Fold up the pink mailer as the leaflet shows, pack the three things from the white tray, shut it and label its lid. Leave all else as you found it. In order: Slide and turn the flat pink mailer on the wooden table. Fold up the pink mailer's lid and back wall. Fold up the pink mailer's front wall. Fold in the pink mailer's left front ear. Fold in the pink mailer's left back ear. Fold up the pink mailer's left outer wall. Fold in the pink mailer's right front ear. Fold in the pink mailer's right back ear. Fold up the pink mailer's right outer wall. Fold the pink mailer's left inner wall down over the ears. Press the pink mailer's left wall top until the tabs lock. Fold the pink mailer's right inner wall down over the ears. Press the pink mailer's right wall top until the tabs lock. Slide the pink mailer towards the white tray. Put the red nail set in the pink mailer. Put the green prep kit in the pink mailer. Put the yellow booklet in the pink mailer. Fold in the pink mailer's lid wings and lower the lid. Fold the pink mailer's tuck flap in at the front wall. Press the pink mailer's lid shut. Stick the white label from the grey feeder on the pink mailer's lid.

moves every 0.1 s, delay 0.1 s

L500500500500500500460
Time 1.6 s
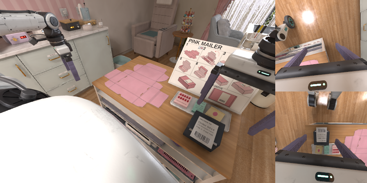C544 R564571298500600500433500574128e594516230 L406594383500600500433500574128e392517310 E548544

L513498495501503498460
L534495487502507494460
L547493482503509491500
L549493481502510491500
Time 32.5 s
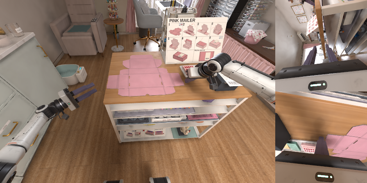C548 R578620380497585553400500494000e616561278 L435621368575500566500600500040e401595254 E497548

R486500499
R483500499
R482500499
R483500499
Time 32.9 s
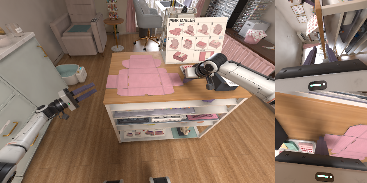C548 R572620379497585553400500494000e613562280 L435621368575500566500600500040e401595254 E497548

R483500499
R482500500
R484500500
R490500499
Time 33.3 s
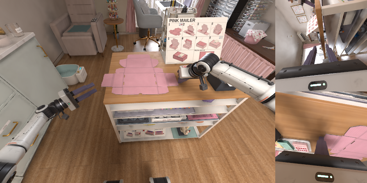C548 R565620379497585553400500494000e610564283 L435621368575500566500600500040e401595254 E497548

hold
hold
hold
R503492500 L510500508500502500500
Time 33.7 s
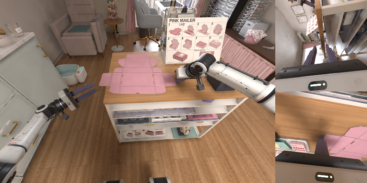C548 R563620379497585553400500494000e610564283 L435621368575500566500600500040e401595254 E497548

R505483500 L520500516500503500500
R506480501 L524500519500504500500
R505482500 L522500517500504500500
R503489500 L514500510
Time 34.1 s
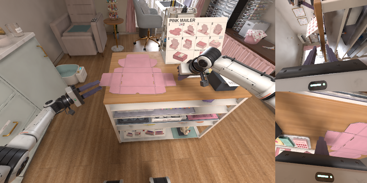C548 R565612379497585553400500494000e611561283 L444621375579499562500600501040e408592266 E497548

hold
hold
L499500500499500500460
hold
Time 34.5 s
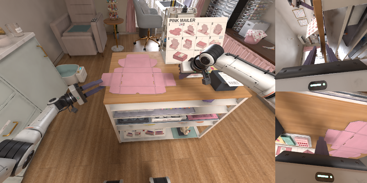C548 R566611379497585553400500494000e612560283 L445621376579500562500600500040e409591267 E497548

hold
hold
hold
hold
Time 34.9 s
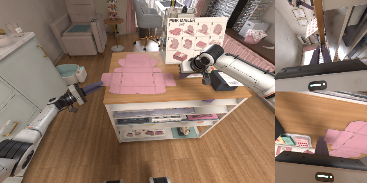C548 R566611379497585553400500494000e612560283 L445621376579500562500600500002e409591267 E497548

hold
hold
R486500496503496501540 L499501493500497500500
R473500492505492502540e504501496 L498501484500495500500
R468500490506491502540 L497501476500493500500e482519453
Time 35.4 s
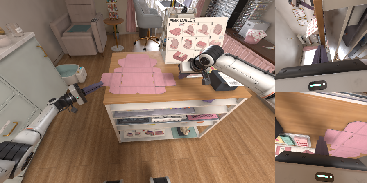C548 R561611378493583555401499489000e612561282 L445621374577500564500600500002e406596259 E497548

R468501490506491502540 L498501471500492500500
R468501489505490503540 L499501466500491500500
R468500490505490503540 L499500462500490500500
R468501490506491502540 L501500459500489500500
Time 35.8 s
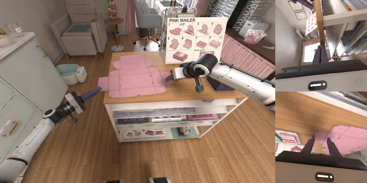C548 R547611373482578560403497475075e613563280 L444621361567500575500600500002e401602234 E497548

R468501490506491502532 L503501457500488500500
R469501490505490503500 L506501456500487500500
R468500490505490503500 L509500456500487500500e520503441
R468500489506491502500 L511500458500487500500e530501444
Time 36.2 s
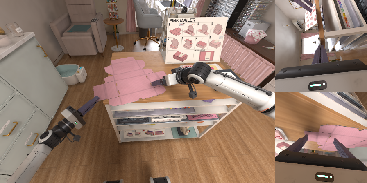C548 R533611369470572563408496461116e611567280 L446621341550500587500600500002e407605206 E497548

R467500489506491502500 L512501460500488499500e541500448
R468500489506490503500 L513501463500488499500e548498453
R469501490506490503500 L514501467500489500500e553494458
R468500489505491503500 L514500471500490500500e553490466
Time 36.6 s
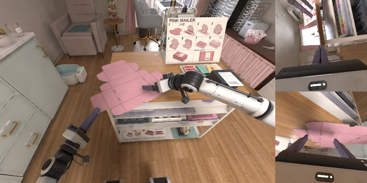C548 R519611364458564564415497448116e609571279 L451621324532500595500600500002e428604185 E497548

R468500488505491502500 L512500475500491500500e550488473
R468500489506491502500 L510500481500493500500e542488480
R470500490505491503500 L508500486500495500500e529489487
R482500494503494502500 L505500492e514493493
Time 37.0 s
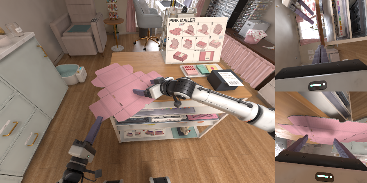C548 R504611359447557563423499436116e605575280 L456621314519500598500600500002e447598175 E497548

hold
hold
hold
hold
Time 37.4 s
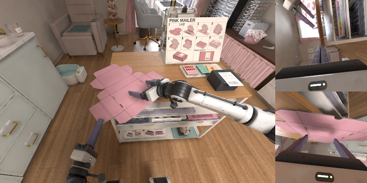C548 R501612358444556562426500433116e605575280 L457621313518500598500600500002e448598175 E497548

R501509500
R501516500 L500500500500500500540
R500514500 L500500500500500500540
R500509500500501500500 L498500502500501500540
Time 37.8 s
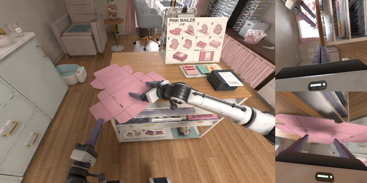C548 R502616358445556562425500433116e604577279 L457621313518500598500600500003e448598175 E497548

R500506500 L487501512500505500533
R500506500 L474501523500509500500
R499504500 L468500528500511500500
L467500528499511500500
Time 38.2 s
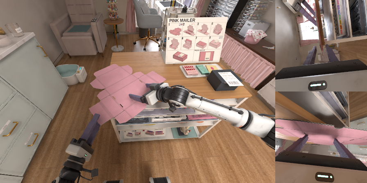C548 R501618358445555563425500434116e604579278 L450621320527499596500600501042e427603184 E497548

L470500531499511500500
L474500534500511500500e450499545
L481500538500511500500
L487501540500511500500
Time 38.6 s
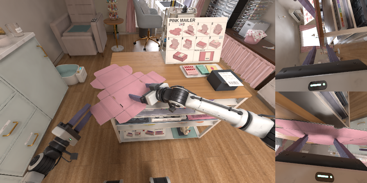C548 R501618358445555563425500434116e604579278 L437621334544500590500600500045e404603203 E497548

L490501542500511500500
L491500543499511500500
L491500543499511501500
L492501542499510501500e495488562
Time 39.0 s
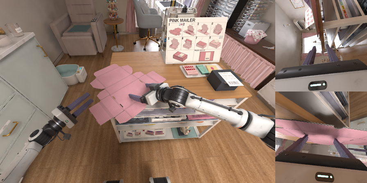C548 R501618358445555563425500434116e604579278 L433621353559499581501600501045e398601230 E497548

L495501543499508501500e502487561
L500500544500505501500e511487559
L513500542
L522500537499500500500
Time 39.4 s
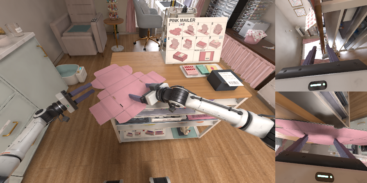C548 R501618358445555563425500434116e604579278 L432621372568499574500600501045e402596255 E497548

L519501525
L512501515
L509502511
L509501510
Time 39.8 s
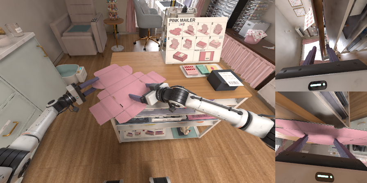C548 R501618358445555563425500434116e604579278 L440621382568499574501600500045e409594264 E497548

L505501506
L501501502
hold
L500500500500500500460
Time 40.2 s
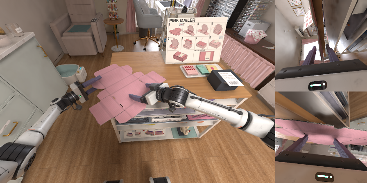C548 R501618358445555563425500434116e604579278 L442621384568500574500600500045e410593266 E497548

L500500500500500500460
L500500500500500500460
hold
L499501500500500500460
L499501500500500500480
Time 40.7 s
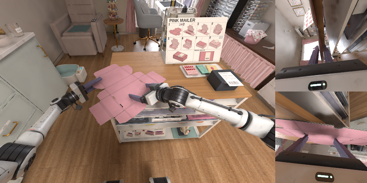C548 R501618358445555563425500434116e604579278 L441621384568500574500600500003e410593266 E497548

hold
L500500501
hold
hold
hold
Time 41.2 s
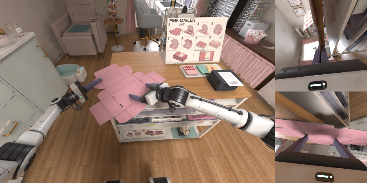C548 R501618358445555563425500434116e604579278 L441621384568500574500600500002e410593266 E497548

hold
L500495500503500503500
L500489500506500506500
L501482499510500509500
L503475497514500512500
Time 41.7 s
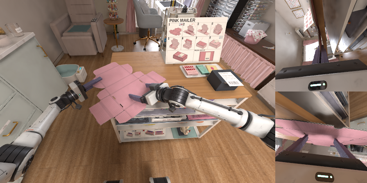C548 R501618358445555563425500434116e604579278 L442616384568499574491599509002e408594264 E497548

L505469494518500515500
L508465491521500518500e489505483
L513463486524500520500e489505482
L517463482525501521500
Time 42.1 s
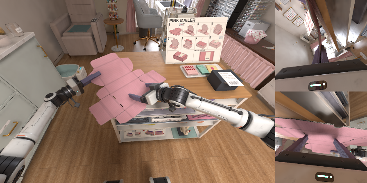C548 R501617358445554563425500434116e604579278 L445601380568495573465585538002e403596256 E497548

L521466479525501522500
L524469476525502522500
L526475472525502522500
L527479470525502522500
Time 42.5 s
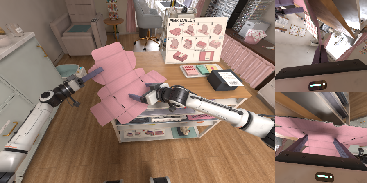C548 R501617358445554563425500434116e604579278 L454588369570491571440548564002e402599247 E497548

L529485468525502522500
L530490468525502522500e502507482
L531497467525502522500e504507481
L530501467525502522500
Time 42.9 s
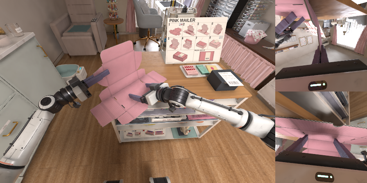C548 R501618358445555563425500434116e604579278 L467583355574490567432497574002e403603237 E497548

L529507468524502521500
L527512470524502520500
L523517473522502519500
L519520477520501517500
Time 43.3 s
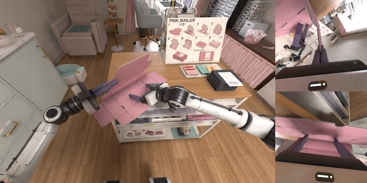C548 R501618358445555563425500434116e603579278 L479587342578491562442451565002e408607228 E497548

L515521481517500515500
L511520486514500512500
L507517491510500509500
L504514495506500506500
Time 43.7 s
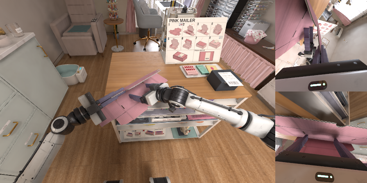C548 R501618358445555563425500434116e603579279 L485594335579492560454427551002e414610222 E497548

L501509499503500503500
hold
hold
hold
hold
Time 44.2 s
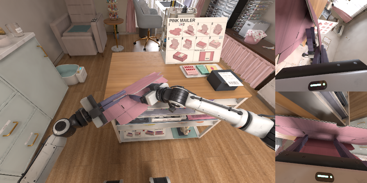C548 R501618358445555563425500434116e603579279 L486595334580493560457424548002e414610221 E497548

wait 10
R501504500
R501505500
L498504502
L499504501
L500503500498499499500
L500502499
L500502498
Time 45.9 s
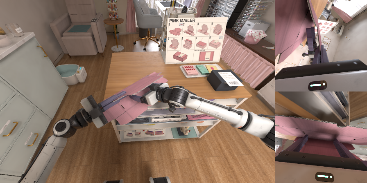C548 R501618358445555563425500434116e604579278 L487596333580493560457424548002e415610220 E497548

L501502498
hold
hold
hold
